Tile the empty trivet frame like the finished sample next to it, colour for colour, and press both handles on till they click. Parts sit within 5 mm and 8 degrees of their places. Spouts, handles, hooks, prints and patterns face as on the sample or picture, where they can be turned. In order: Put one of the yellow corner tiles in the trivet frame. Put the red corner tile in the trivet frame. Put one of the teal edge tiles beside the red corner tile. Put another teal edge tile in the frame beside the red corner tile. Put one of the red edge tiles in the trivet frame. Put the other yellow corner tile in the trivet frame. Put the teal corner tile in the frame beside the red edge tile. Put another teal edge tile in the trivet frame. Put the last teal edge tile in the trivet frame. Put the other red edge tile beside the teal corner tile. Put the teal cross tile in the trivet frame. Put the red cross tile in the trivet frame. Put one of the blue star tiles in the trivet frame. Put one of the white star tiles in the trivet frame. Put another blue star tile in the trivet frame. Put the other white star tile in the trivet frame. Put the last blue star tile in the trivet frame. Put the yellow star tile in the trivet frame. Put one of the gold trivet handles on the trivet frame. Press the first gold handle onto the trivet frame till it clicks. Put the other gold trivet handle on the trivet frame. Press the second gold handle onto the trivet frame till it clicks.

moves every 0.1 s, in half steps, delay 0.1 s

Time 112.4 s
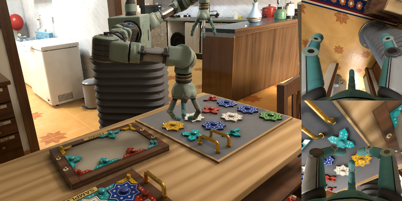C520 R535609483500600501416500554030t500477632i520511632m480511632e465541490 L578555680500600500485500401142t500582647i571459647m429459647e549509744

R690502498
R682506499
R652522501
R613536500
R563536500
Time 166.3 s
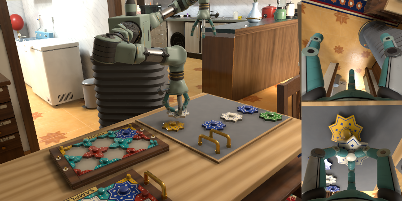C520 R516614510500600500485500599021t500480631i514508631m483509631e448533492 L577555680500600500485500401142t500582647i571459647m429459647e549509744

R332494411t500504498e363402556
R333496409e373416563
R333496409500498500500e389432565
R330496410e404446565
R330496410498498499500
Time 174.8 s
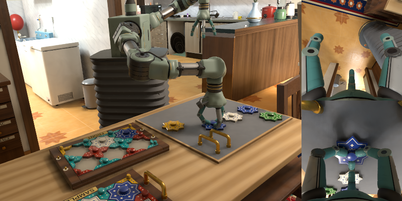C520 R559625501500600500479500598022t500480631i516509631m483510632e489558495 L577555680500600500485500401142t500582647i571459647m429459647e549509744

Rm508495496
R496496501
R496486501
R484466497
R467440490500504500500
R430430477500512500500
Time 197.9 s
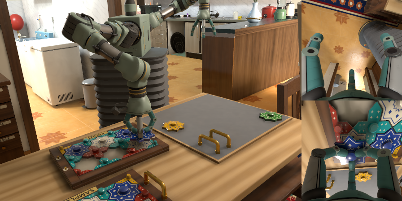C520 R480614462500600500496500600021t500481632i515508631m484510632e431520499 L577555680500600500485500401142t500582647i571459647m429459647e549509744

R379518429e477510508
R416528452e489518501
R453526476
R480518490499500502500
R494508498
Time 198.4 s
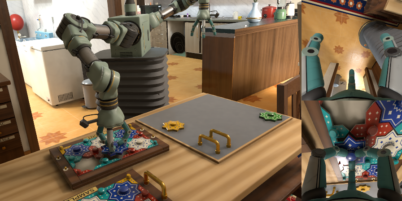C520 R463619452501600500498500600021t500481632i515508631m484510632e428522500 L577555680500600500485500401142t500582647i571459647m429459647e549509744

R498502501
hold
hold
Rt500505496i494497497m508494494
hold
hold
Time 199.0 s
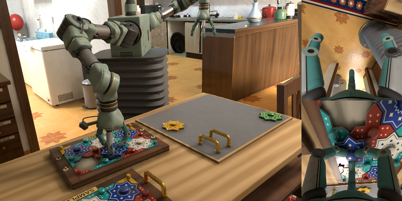C520 R463620452500600500499500600021t500481632i515508631m484510632e428523499 L577555680500600500485500401142t500582647i571459647m429459647e549509744

hold
hold
R501496504
hold
hold
hold
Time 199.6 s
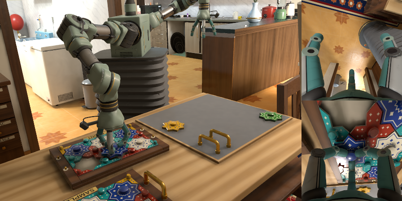C520 R463620452500600500499500600021t500481631i515508631m484510631e428523499 L577555680500600500485500401142t500582647i571459647m429459647e549509744

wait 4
R499496502500504500500
R499498502500510500500
R501500502500514500500
R499504502
R499506502
R499508502
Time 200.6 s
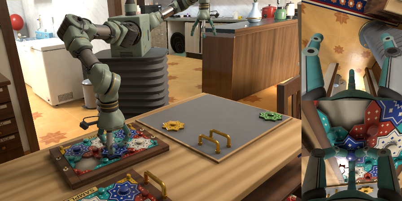C520 R463621452500600500505500600021t500481631i515508631m484510631e429523499 L577555680500600500485500401142t500582647i571459647m429459647e549509744

R499508502
R498510501
hold
R498502501
hold
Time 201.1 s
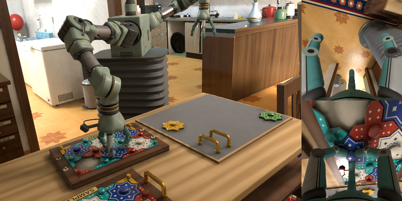C520 R464623452500600500505500600021t500481631i515508631m484510631e429524499 L577555680500600500485500401142t500582647i571459647m429459647e549509744

Rm507494495
hold
hold
Rt500503499i496499499m504497498
Rt500501500i499500500m501500500
Rt500498500i501501500m499501500
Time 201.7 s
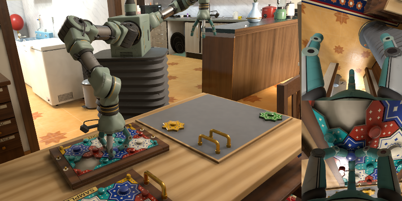C520 R464623452500600500505500600022t500480632i516509632m484510632e429524499 L577555680500600500485500401142t500582647i571459647m429459647e549509744

Rt500497499i502501499m498501499
Rt500496499i503502499m497501499
hold
R499496504i503502500
Rt500500501i502502501m498501501
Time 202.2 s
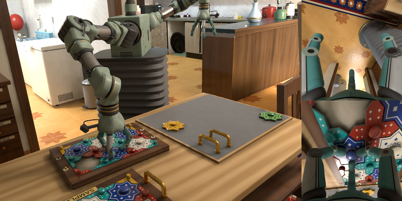C520 R464623452500600500505500600030t500476631i519511631m480511631e429524499 L577555680500600500485500401142t500582647i571459647m429459647e549509744

Rt500500501i502501501
R498492501t500500501
R498484501
R509468511498498499500
R526450531498496499500
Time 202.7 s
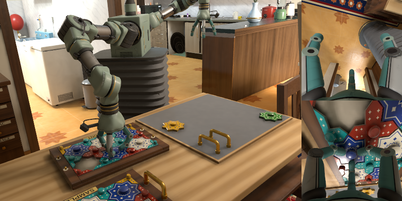C520 R464621452500600500505500600032t500476632i521512632m479512632e429523499 L577555680500600500485500401142t500582647i571459647m429459647e549509744

R555444560500490500500t500498500i502502500m498501500
R588454591500480500500e500474506
R612470614500472500500e516488496
R627486627500466500500e527502487
R632492633501464498500
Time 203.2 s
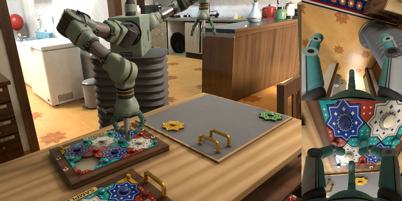C520 R481614469499600499491500600036t500474632i523513632m477513632e429518500 L577555680500600500485500401142t500582647i571459647m429459647e549509743

R631496635501464498500
R631498635501464498500
R629498634500466500500
R618502622500470500500
R601508605501480498500
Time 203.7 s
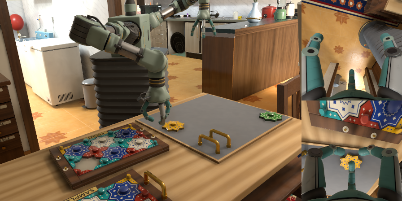C520 R508614495500600499467500594037t500474632i523513632m477513632e444526493 L578555680500600500485500401142t500582647i571459647m429459647e549509743

R570510575501488498500
R540510543
R515508519
hold
hold
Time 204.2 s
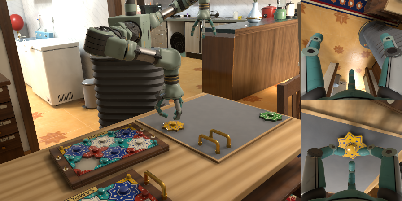C520 R517616505500600500462500593037t500474632i523513632m477513632e452534491 L577555680500600500485500401142t500582647i571459647m429459647e549509744

hold
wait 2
R498514501
R498530499
R498544499
R498544499t500505500i497498500m503498500
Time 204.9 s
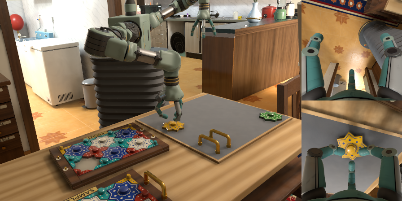C520 R517618505500600500462500593037t500474632i523513632m477513632e452534491 L577555680500600500485500401142t500582647i571459647m429459647e549509744

R498536499t500506500i492495500m504498500
R498524501i496497500m504498500
Rt500503500i496497500m504498500
Rt500502500i497498500m504498500
Rt500502501m504498501
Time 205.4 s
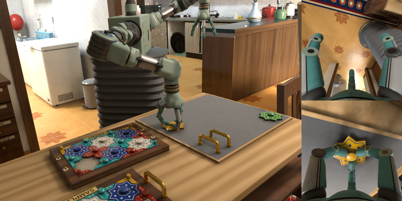C520 R517625504500600500462500593025t500480632i517510632m482511632e454537490 L577555680500600500485500401142t500582647i571459647m429459647e549509744

Rt500499499i499500499m501499499
Rt500502498i496498497m504497497
Rt500504497i493496495m507496495
Ri493496496
Rt500505498i493496496m508495496
R498494501i493496497
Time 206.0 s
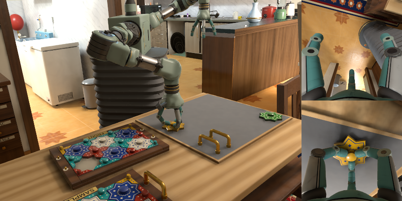C520 R517625504500600500462500593021t500481631i515508631m483509631e454537490 L577555680500600500485500401142t500582647i571459647m429459647e549509744

R498486501
R490466493
R477442481500498500500
R448434456500494500500
R415440427500488500500e420428524
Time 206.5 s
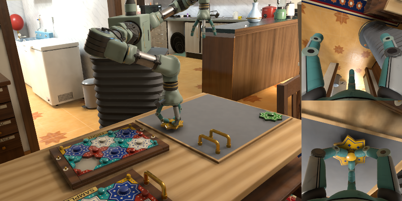C520 R514619501500600500461500592021t500481632i515508632m484509631e450532491 L578555680500600500485500401142t500582647i571459647m429459647e549509743

R387458402500484500500
R370476389500482500500
R364488383500480500500
R362494380500480500500
R361494378500480500500e445472530
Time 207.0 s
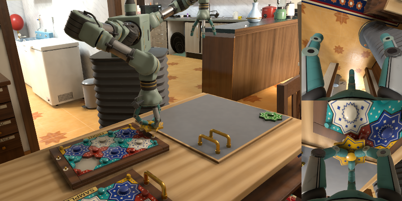C520 R492614482500600500451500587021t500481632i515508632m484509631e436519497 L577555680500600500485500401142t500582647i571459647m429459647e549509744

R361494378498480499500
R360494380498478499500
R360496380498478501500
R362498382498478501500
R364500383498478501500
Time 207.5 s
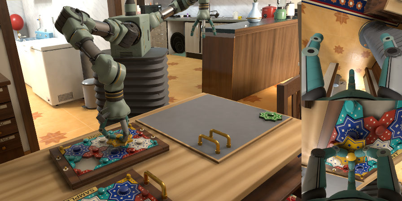C520 R462614455500600500439500579021t500481632i515508632m484509631e426517502 L577555680500600500485500401142t500582647i571459647m429459647e549509744

R377508393498482499500e504552487
R398518414500488500500
R430524440
R462524468498496501500
R483516487
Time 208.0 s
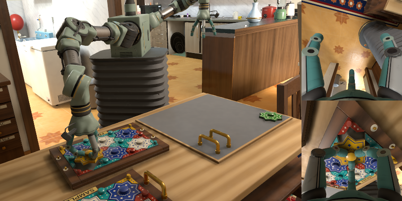C520 R443619438501600501433500574021t500481632i515508632m484509631e428527499 L577555680500600500485500401142t500582647i571459647m429459647e549509744

R494508498498498501500
R498502501
hold
hold
hold
hold
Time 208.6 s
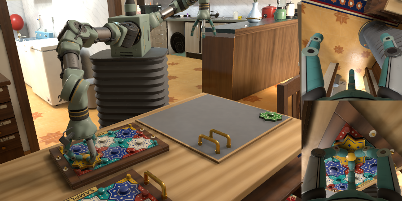C520 R443620437500600500432500573021t500481632i515508632m484509631e429528498 L577555680500600500485500401142t500582647i571459647m429459647e549509744

hold
hold
Ri493496495m506495496
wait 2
R499496502500502500500
R499498502500506500500
R499502502
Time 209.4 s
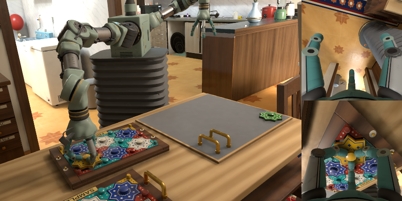C520 R443620437500600500432500574021t500480632i515508631m483509631e429528498 L577555680500600500485500401142t500582647i571459647m429459647e549509744

R498506501
R498508501500502500500
R499508502
R499508502
R499510504
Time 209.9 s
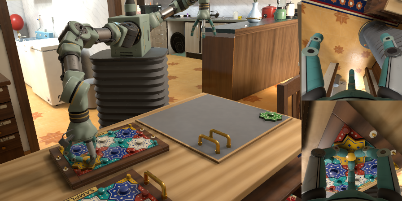C520 R443622437500600500434500575021t500480632i515508631m483509631e430529498 L577555680500600500485500401142t500582647i571459647m429459647e549509744

hold
R499504502
hold
R499498502
hold
